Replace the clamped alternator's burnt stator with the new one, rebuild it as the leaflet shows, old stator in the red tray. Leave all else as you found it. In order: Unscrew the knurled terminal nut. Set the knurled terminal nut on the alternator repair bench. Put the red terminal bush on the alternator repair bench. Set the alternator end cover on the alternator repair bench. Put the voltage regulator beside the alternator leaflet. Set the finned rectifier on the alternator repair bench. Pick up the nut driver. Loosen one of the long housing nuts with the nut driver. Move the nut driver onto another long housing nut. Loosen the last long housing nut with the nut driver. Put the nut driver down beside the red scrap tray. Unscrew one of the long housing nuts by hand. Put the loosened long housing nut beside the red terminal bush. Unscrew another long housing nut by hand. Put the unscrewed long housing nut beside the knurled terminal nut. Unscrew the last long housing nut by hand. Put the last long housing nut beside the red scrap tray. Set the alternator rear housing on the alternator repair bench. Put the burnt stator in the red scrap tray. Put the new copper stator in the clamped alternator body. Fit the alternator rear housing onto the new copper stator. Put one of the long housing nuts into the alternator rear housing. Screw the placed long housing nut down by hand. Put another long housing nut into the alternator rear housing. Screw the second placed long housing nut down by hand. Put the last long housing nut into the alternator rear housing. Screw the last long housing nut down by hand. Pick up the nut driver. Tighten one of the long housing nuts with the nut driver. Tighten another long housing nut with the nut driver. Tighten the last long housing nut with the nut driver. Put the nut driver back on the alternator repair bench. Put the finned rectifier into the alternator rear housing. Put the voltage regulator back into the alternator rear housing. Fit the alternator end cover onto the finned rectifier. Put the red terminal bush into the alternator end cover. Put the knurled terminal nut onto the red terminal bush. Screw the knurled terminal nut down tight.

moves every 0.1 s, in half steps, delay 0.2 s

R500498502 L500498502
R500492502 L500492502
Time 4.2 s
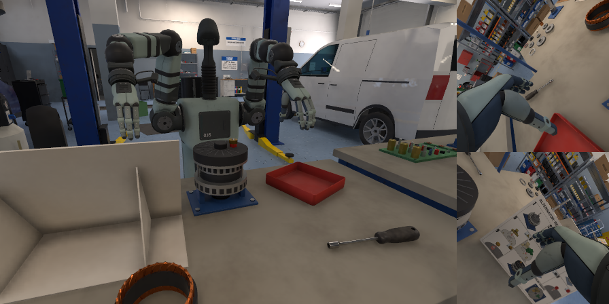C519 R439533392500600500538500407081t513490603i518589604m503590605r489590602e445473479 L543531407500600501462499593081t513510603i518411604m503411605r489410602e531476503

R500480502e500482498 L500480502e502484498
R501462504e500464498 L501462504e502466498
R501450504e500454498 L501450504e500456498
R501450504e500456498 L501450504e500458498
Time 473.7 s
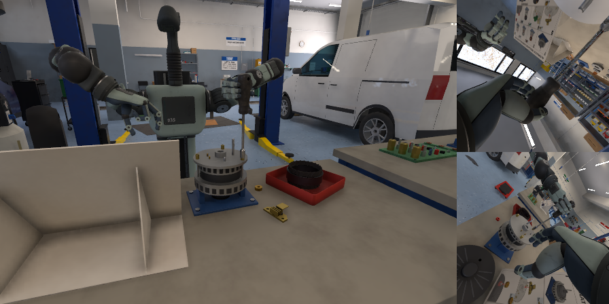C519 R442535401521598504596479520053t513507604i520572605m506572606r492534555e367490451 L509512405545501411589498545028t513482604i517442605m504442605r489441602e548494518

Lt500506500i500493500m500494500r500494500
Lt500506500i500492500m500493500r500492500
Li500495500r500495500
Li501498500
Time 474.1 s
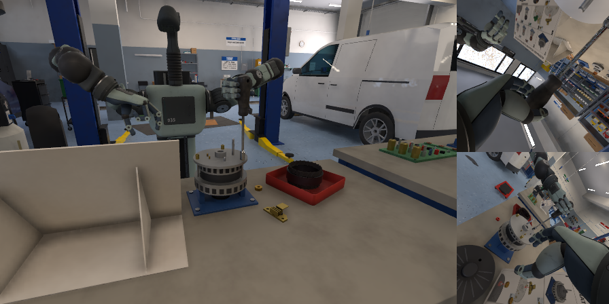C519 R442535401521598504596479520053t513507604i520572605m506572606r492534555e367490451 L509512405545501411589498545031t513483604i517440605m504440605r489439602e548494518

Lm499499500
Lt500499500
Lt500499500
hold
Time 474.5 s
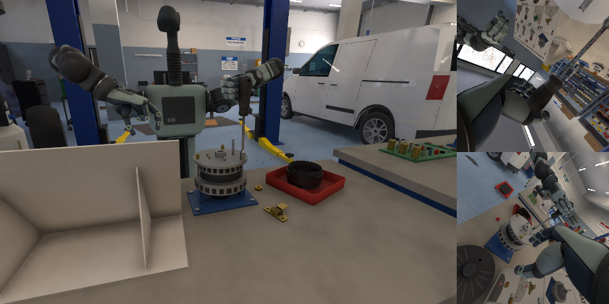C519 R442535401521598504596479520053t513507604i520572605m506572606r492534555e367490451 L509512405545501411589498545042t513489604i518434605m504434605r489433602e548494518

hold
hold
hold
L501500504
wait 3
L497504507498500502500
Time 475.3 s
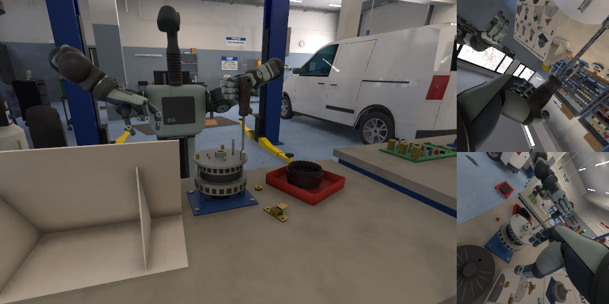C519 R442535401521598504596479520053t513507604i520572605m506572606r492534555e367490451 L509512405545501411589498545041t513488604i518434605m503433605r489433602e548494518

L496506509t500498500i500502500m500502500r500502500
L498506509498500502500t500495500i500505500m500505500r500505500
Lm500505500
L500500502t500496500i500505500m500505500r500505500
Lt500496500i500505500m500506500r500505500
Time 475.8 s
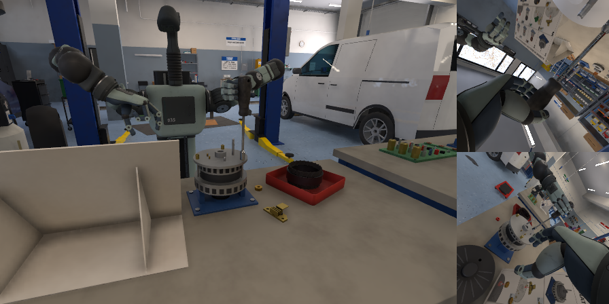C519 R442535401521598504596479520053t513507604i520572605m506572606r492534555e367490451 L508513406545501411589500545040t513487604i518435605m503434605r489434602e549495518

Li500505500m500506500r500505500
Lt500501500i500505500m500501500r500501500
Lt500493499i500503499m500502499r500501500
Lt501479495i499509497m501505498r500502499
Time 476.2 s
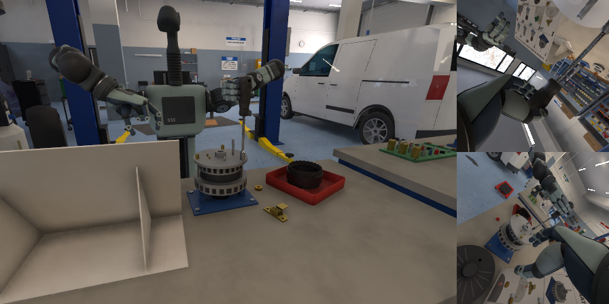C519 R442535401521598504596479520053t513507604i520572605m506572606r492534555e367490451 L509513406545501411589500545030t513484605i518441606m503441606r489441602e549495518

Lt503468489i499515495m501509497r500505499
Lt503466487i499517494m501510496
Li500518494m500512496
Lr501506499
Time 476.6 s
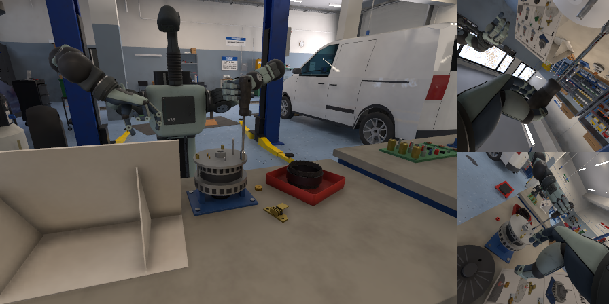C519 R442535401521598504596479520053t513507604i520572605m506572606r492534555e367490451 L509513406545501411589500545027t513482604i517443605m504442605r489441602e549495518

hold
Lt503467487
L498496502
L498492502
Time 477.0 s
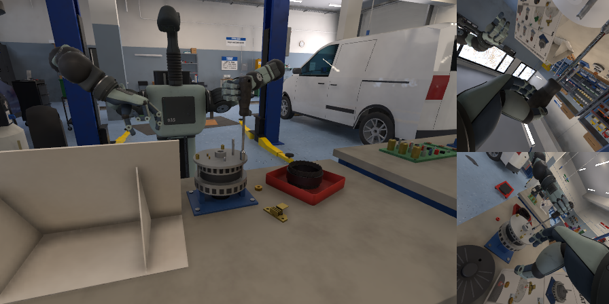C519 R442535401521598504596479520053t513507604i520572605m506572606r492534555e367490451 L509513406545500411589500545026t513482604i519443605m503443605r489442602e549495518

L498486500
hold
L498494502500502500500
L501500504500514500500
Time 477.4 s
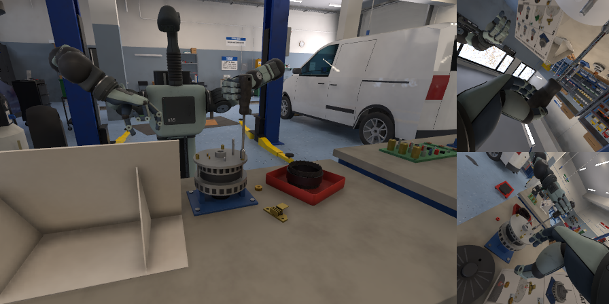C519 R442535401521598504596479520053t513507604i520572605m506572606r492534555e367490451 L509512406546500411589500546026t513482605i519444605m503443605r490442602e548494518

L503502504500526500500
L505502505500532500500
L505502503500532500500
L503502504500532500500
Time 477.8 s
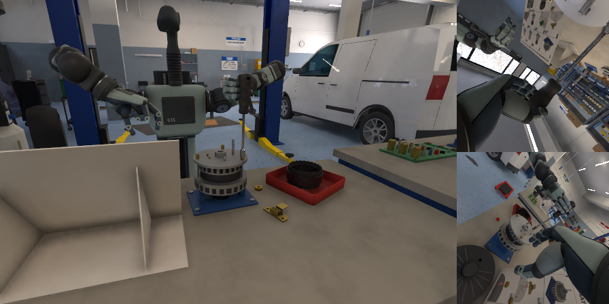C519 R442535401521598504596479520053t513507604i520572605m506572606r492534555e367490451 L508512406534501406594500534026t513482605i519443605m503443606r490442603e550496520

L502502502500532500500
L503502504500522500500t504468487i498519493r500507498
hold
hold
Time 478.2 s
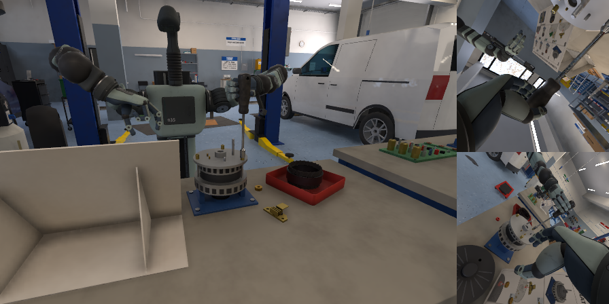C519 R442535401521598504596479520053t513507604i520572605m506572606r492534555e367490451 L509512406514501401599500514025t513480604i519443605m503442606r490440603e553500522

hold
L498500502500518500500t504469488r501508497
L500500502500530500500
L503500504500524500500
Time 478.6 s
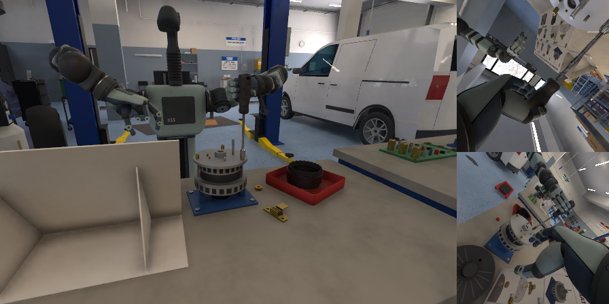C519 R442535401521598504596479520053t513507604i520572605m506572606r492534555e367490451 L509512406512501401599500512025t513480604i517443605m503442606r489440603e553501522

hold
hold
L497500505498504502500
hold
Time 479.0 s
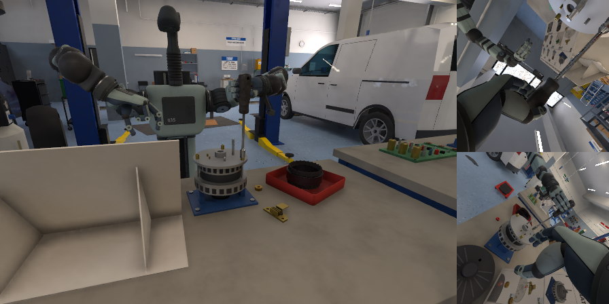C519 R442535401521598504596479520053t513507604i520572605m506572606r492534555e367490451 L509512406500501400600500500024t513479604i517443605m503442606r489440603e553502521

hold
L499500504500514500500
L499500504500522500500
L499500504500518500500
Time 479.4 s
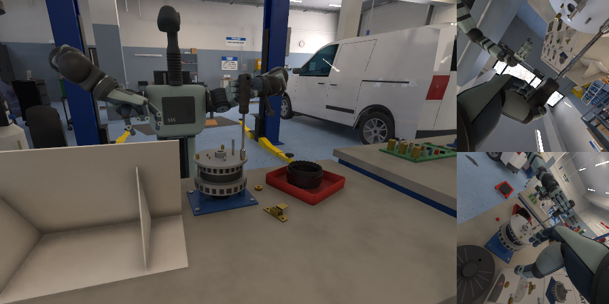C519 R442535401521598504596479520053t513507604i520572605m506572606r492534555e366490451 L509512406499501400600500499024t513479604i517443605m503442606r489440603e553503521

hold
Lt504469488i500520493m501513495
hold
L498502502t502476492i500515495m501509497r501505499
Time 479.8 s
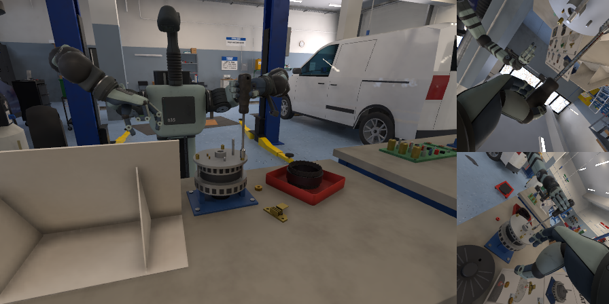C519 R442535401521598504596479520053t513507604i520572605m506572606r492534555e366490451 L509512406490501401599500490022t513479604i517444605m503444605r489442602e553504519

L500502502t500491498i499505499m500503499r500501500
Lt499500500i499499500m499499500r500499500
Lt500501500i499499500
Li500499500m500499500r500499500
Lt500501500i500499500m500498500r500498500
Lt500503500i500497500m500496500r500496500
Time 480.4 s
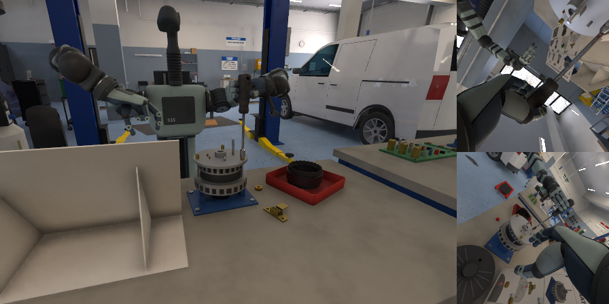C519 R442535401521598504596479520053t513507604i520572605m506572606r492534555e367490451 L509513406489501401599500489025t513480604i517443605m503443606r489441602e553504519

Lt500507500i500492500m500493500r500493500
Lt500507501i500492500m500492500r500493500
Lr500496500
Lr500499500
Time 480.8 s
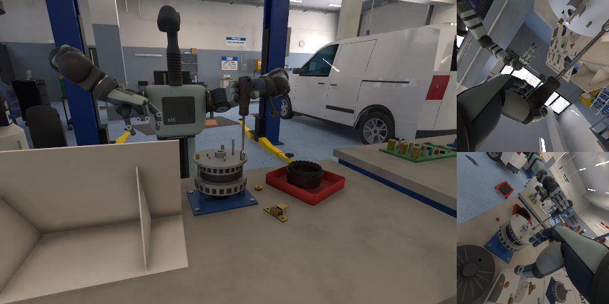C519 R442535401521598504596479520053t513507604i520572605m506572606r492534555e367490451 L509513406489501401599500489031t513483604i517439605m503439606r489437602e553504519

Lm501499500
hold
hold
hold
